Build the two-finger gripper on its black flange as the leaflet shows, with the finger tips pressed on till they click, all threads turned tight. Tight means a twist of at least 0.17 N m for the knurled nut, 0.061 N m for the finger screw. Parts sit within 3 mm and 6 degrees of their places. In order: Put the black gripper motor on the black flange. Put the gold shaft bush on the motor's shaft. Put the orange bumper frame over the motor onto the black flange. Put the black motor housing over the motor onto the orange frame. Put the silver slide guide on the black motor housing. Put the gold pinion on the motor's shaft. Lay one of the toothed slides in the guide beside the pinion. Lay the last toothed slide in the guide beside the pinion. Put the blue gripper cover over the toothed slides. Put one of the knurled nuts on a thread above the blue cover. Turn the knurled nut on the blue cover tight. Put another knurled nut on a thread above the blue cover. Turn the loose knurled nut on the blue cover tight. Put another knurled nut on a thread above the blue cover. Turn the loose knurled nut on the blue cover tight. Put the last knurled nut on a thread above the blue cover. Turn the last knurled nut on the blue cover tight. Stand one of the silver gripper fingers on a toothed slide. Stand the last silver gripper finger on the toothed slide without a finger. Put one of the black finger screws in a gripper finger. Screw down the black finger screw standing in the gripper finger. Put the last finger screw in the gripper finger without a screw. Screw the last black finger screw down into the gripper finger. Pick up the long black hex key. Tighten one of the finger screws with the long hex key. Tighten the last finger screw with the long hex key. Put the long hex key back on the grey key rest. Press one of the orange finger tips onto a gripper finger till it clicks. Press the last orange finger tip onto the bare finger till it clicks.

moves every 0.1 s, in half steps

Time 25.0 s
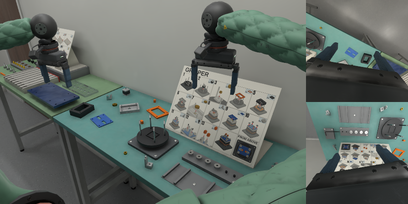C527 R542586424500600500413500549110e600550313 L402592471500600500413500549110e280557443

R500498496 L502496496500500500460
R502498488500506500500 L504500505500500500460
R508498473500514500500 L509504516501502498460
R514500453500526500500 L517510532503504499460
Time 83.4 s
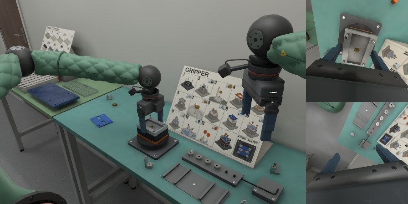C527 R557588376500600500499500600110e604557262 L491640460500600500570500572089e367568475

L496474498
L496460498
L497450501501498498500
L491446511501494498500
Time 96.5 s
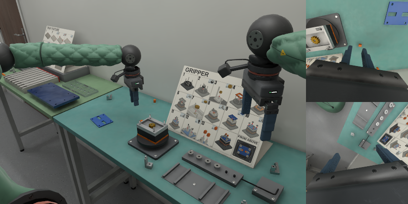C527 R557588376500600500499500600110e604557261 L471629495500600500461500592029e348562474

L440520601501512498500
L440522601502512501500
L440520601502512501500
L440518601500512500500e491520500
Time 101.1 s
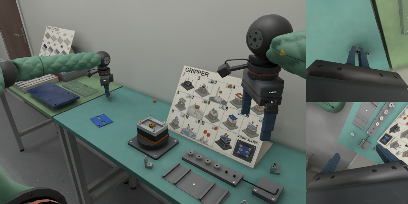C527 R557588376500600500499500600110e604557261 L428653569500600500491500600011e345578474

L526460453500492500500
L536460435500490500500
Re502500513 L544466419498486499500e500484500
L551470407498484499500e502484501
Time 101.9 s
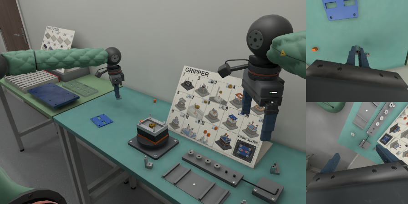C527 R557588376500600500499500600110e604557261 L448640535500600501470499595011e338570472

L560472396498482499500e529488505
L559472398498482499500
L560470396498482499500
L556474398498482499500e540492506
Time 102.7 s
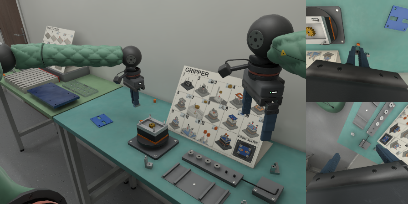C527 R557588376500600500499500600110e604557261 L475629491500600501446499584011e350562474

L556474398498482499500e564488503
L556472398500482500500e567488503
L555472400500482500500e572488501
L549478411498484499500e566492500
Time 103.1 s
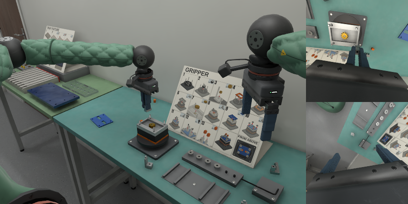C527 R557588376500600500499500600110e604557261 L488624470500600500435499576011e362558474

L542488425498488499500e560498499
L532500442500490500500e553506499
L521510457500492500500e541510500
L509514475e525510500
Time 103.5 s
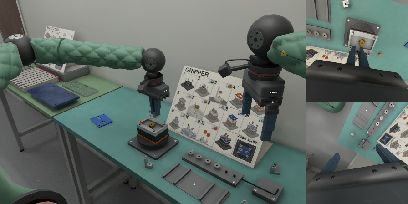C527 R557588376500600500499500600110e604557262 L496624457499600500429500570011e371557474

L502518488
L499516497
L498512499
hold
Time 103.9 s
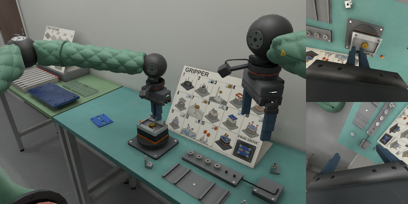C527 R557588376500600500499500600110e604557262 L497628455500600500429500570011e372559474

hold
hold
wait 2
L495496502
hold
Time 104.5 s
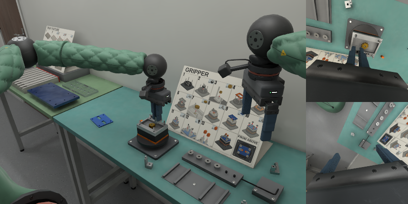C527 R557588376500600500499500600110e604557262 L497629455500600500429500570011e372559474

hold
hold
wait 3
L496506500
L496516500
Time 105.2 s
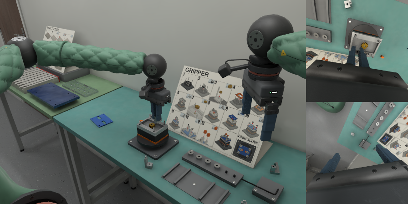C527 R557588376500600500499500600110e604557262 L497629456500600500429500570011e372559474

L496520498
L498518499501500498500
L498514499
L496508500
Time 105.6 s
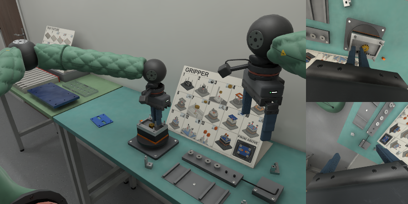C527 R557588376500600500499500600110e604557262 L497634456500600500429500570011e372562475

L496502498
L498498499
L500498500
hold
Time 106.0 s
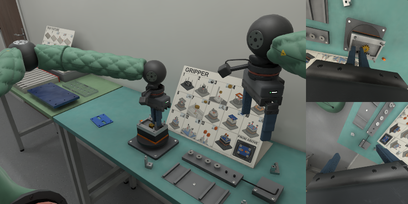C527 R557588376500600500499500600110e604557262 L497634456500600500429500570011e372563475

L497498501
L496498500
hold
L496498498
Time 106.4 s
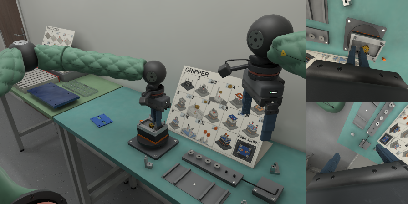C527 R557588376500600500499500600110e604557262 L496635456500600500429500570011e372563475

hold
hold
L498500499
L498504499
L496506498
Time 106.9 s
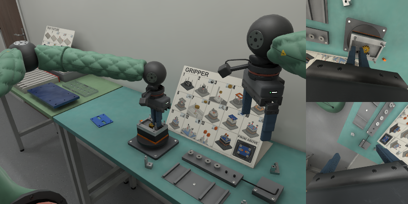C527 R557588376500600500499500600110e604557262 L497636456500600500429500570011e372563475

L496504498
hold
L497498501
hold
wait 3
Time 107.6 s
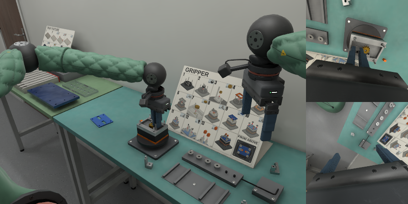C527 R557588376500600500499500600110e604557262 L496637456500600500429500570011e372564475

R504508505500502500460 L498500499500500500510
R512520511500504500460 L498498499500500500509
R522534521500506500460 L498490499
R532546529500508500460 L496480498
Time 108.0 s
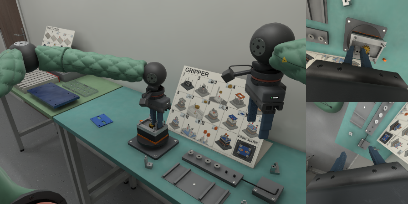C527 R560593379500600500502500600069e605558263 L497636456500600500429500570021e372564475

R541562534500512500462 L496470498e505486498
R549574543501514498500e506518531 L496462500
R555578546501514498500e506516535 L491456504
R555582549501514498500e507520538 L480452512500502500500
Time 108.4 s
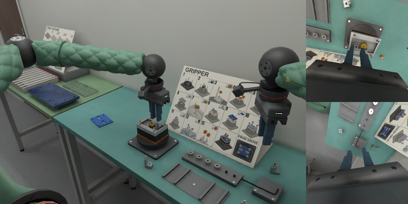C527 R571609388500600500511500599031e606562267 L496629456500600500429500570020e371559474

R554582548501514498500e505520544 L464456524500504500500
R554582548501514498500 L449462534500504500500
R555582549501514498500 L433472547500506500500
R555584549501516498500 L417476559500508500500
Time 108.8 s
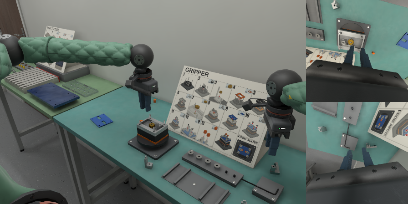C527 R585630400500600499523501597031e606567275 L484621465500600500432500573020e359557474

R549576543501514498500 L406482567500510500500e419504494
R543570538503512499500 L399484572500510500500e412502490
R533556527503508499500 L400484570500510500500e415506488
R523544520501506498500 L400484570500510500500e421512486
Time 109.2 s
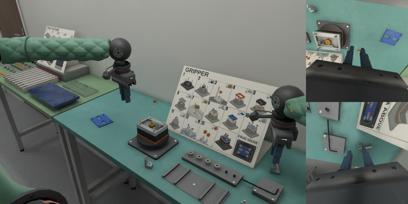C527 R594645407500600500531500595031e607571281 L463618480501600500438500578020e338557471

R514528512 L400484573500510500500e426514484
R508516507500502500500 L397486575499510502500e430510482
R501506503 L398486574499510502500
L399484575500510500500
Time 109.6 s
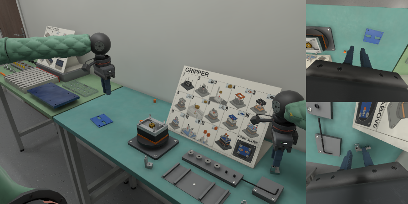C527 R595649409500600500532501595031e607573284 L441615496500600499444501583020e319558466

L400484573502510501500e441510479
L398486574502510501500e450504479
L402486569500510500500e458506481
L408486568500510500500e463512484
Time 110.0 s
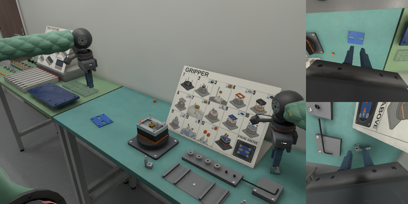C527 R595649409500600500532500595031e607573284 L419612512500600499450501587020e305560460

R498496499 L420488559502508501500e473508487
L435490547502506501500
L453492531500504500500
L468492521500504500500
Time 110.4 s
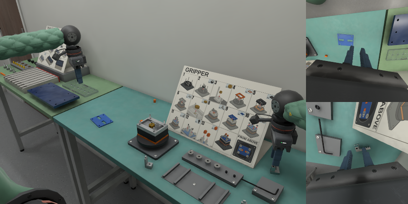C527 R595648409500600500532500595031e607573284 L407611522501600499454501589020e298561456

L484494509
L495496502
hold
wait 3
L502496496
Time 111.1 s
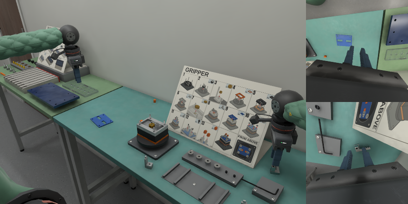C527 R595648409500600500532500595031e607573284 L405611523500600500455501589020e297562456

R502496496 L503496495
hold
L499498497
hold
hold
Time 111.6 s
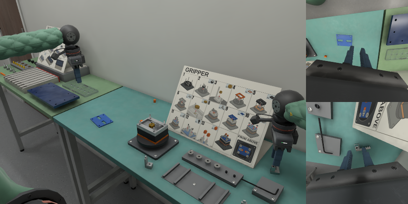C527 R596648409500600500532500595031e607573284 L406611522500600500455500589020e297562456

R498512499
R496526498503502499500
R497532496
R499528497
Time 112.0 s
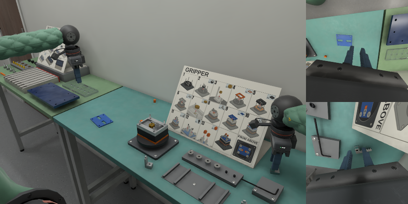C527 R595653409500600501533499594031e607575284 L406611522500600500455501589020e297562456

R499524497e500508521
R499520497e500504525
R498510499
hold
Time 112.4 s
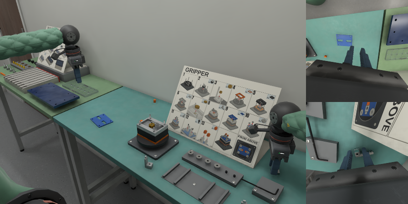C527 R595658409500600501533499595031e607575285 L406611522500600500455501589020e297562456

hold
R501496498500500500470
hold
hold
hold
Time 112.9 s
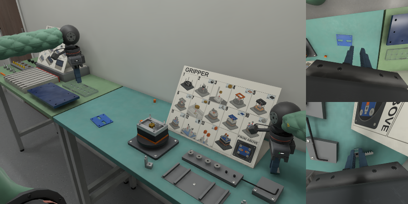C527 R595658409500600501533499595012e607575285 L406611522500600500455500589020e297561456

hold
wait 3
R499490497
R497482496
R493472492500504500500
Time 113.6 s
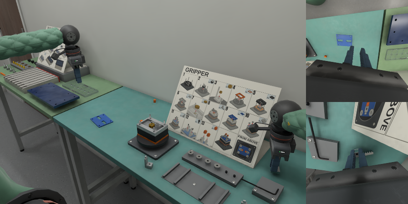C527 R595656409500600501533499594011e607575284 L406611522500600500455501589020e297562456

R484466484500510500500
R470460476500518500500
R455458470500526500500
R436460471500536500500
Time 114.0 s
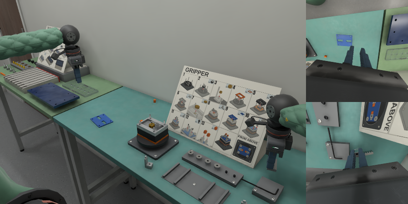C527 R589649404500600501545499589011e607573279 L406611522500600500455501589020e297561456

R421464482500544500500
R409466500500550500500e499490538
R401468518499554502500e498482561
R400470541499554502500
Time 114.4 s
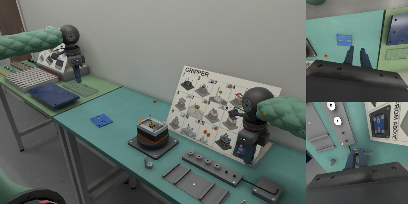C527 R568642405500600500577499564011e607570284 L406611522500600500455500589020e297561456

R401470555500552500500
R400466566500550500500
R402470569500550500500e484484617
R404472570500550500500e477482620 Le512492507
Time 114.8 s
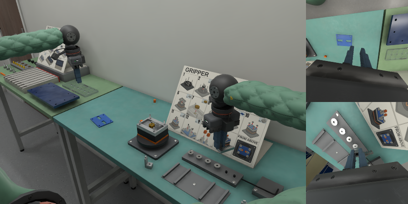C527 R546635420501600500595499531011e604567304 L406611522500600499455501589020e297562456

R404470570500550500500e472488621
R404472570502550501500e467490619
R407474570502550501500e462490614
R407472570500550500500e455486615
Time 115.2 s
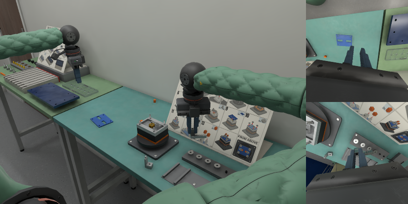C527 R528631433500600500600500498011e598563328 L406611522500600499455501589020e297560456

R406470571500550500500e447486617
R406470571503548499500e444486611
R406468571503548499500e437486609 L502494496
R409470566500548500500e433486605
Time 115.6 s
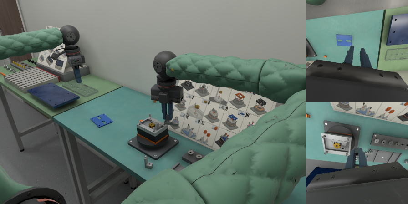C527 R505624451501600499591499458011e586558351 L406611523500600499455501589020e297560456

R412476564500546500500
R423482556502542501500
R439494544502534501500
R458506531502524501500
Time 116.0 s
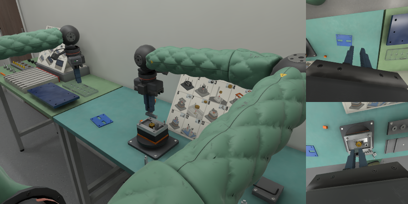C527 R490622462500600499577499436011e574556367 L406611523500600499455501589020e297560456

R471514520502516501500
R486520508
R496524500500502500500
R500520496
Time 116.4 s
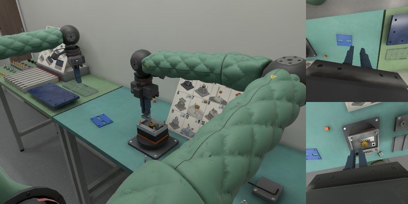C527 R486627465500600499572499430011e571558371 L406611522500600500455501589020e297560456

R501512498
R501504498
hold
hold
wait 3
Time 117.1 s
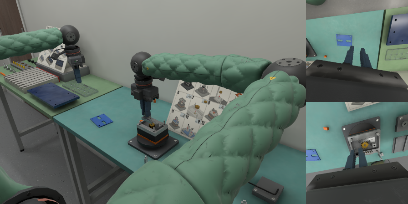C527 R486629465500600499572499430011e570559371 L406611522500600500455501589020e297560456

R502496496
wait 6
R500504496
R500514496501500498500
R501518498
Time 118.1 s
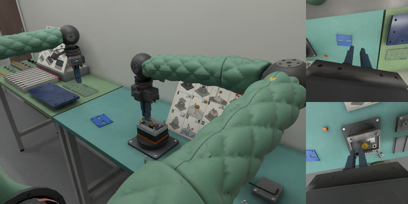C527 R486631465501600500572499430011e571560371 L406611522500600500455501589020e297560456

R501516498
R499512497502502501500
R500508496
hold
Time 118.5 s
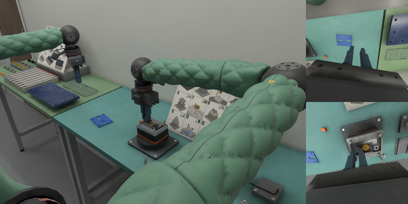C527 R486634465501600500571500430011e571562371 L406611522500600500455501589020e297560456

R500498496
R499498497
hold
hold
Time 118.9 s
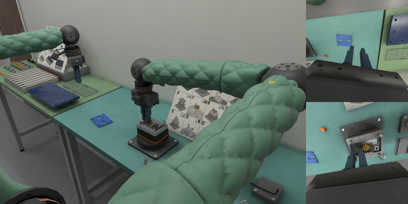C527 R486635465501600500571500430011e571562372 L406611522500600500455501589020e297560456

R502498496
hold
hold
hold
R501500498
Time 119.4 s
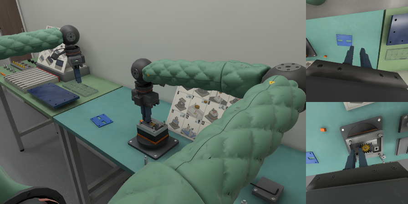C527 R486635465501600500571500430011e571562371 L406611522500600500455501589020e297560456

R501504498
R499506497
R499504497
R500502496
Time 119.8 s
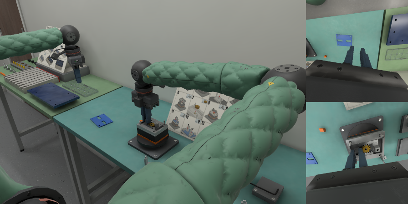C527 R486637465501600500571500430011e571563372 L406611522500600500455501589020e297560456

hold
hold
hold
R501498498500500500510 L507506495500510500540
R501496498500500500509 L514518492500524500540
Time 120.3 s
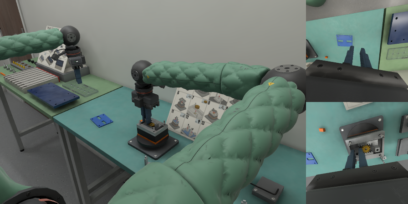C527 R486637465501600500571500430011e571563372 L407612522500600499460501592020e298561456

R501490498 L521530487502540501540
R501482498 L529542484502554501540
R500470496e491488509 L538556480500570500540
R500462496 L543566476500580500530
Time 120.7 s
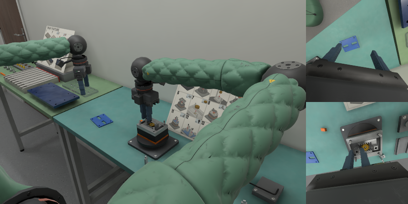C527 R486634465501600500571500430020e571561371 L412621520500600500496500600089e301564458

R506454489500496500500 L546570475500586500500e544524524
R513454480500494500500 L546572475500586500500e542528523
R526452466500490500500 L543570476501582498500e545526522
R534460450500484500500 L539566478501572498500
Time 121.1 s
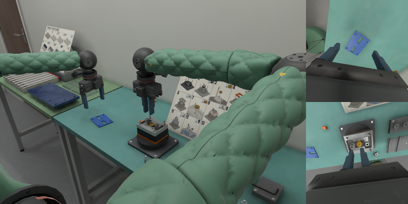C527 R490624460501600500575499434020e574556367 L423640514500600500561500579098e307569462

R547474432500478500500 L529552484500556500500
R558472420500474500500 L523538487500542500500
R566482409500470500500e557502417 L515528490500526500500
R571484400500468500500e555502409 L506516494500514500500
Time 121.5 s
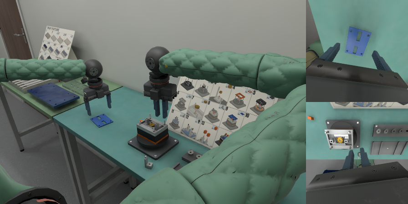C527 R501619445501600501586500448020e585555351 L427648513500600500580501560098e311572464

R576484396497468501500e556506398 L502506496
R573486396497466501500e550514397
R574486399498466499500e546510393
R573488401498468499500
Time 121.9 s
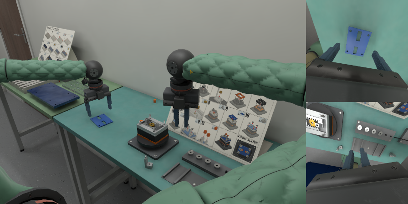C527 R519616421501600501597499474020e597555326 L427649512500600500581501558098e312573464

R575484397499468502500
R576484396499466502500
R576486396498466499500e523518380
R572486398498466499500e516516381 L499496497
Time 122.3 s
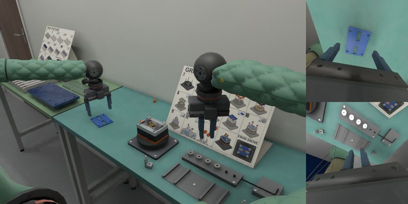C527 R534614402501600501600500496020e605559297 L427649512500600500581501558098e312573464

R570486402498468499500e509516380
R570488406500470500500e502520380
R557488422499474502500e498520405
R547490435497478501500e496516425
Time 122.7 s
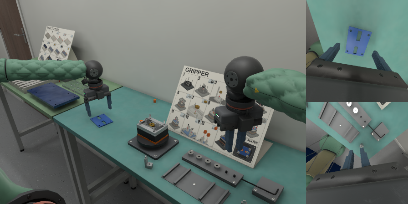C527 R548611382500600501598500518020e606562270 L427649512500600500581501558098e312573464

R533492452498484499500
R523494467498490499500
R509494484
hold
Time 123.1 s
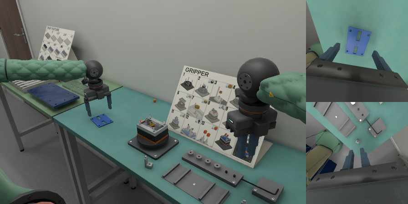C527 R554611375500600500596500527020e605564260 L427649512500600500581501558098e312573464

R498498499
hold
hold
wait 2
R496496500 L496498500
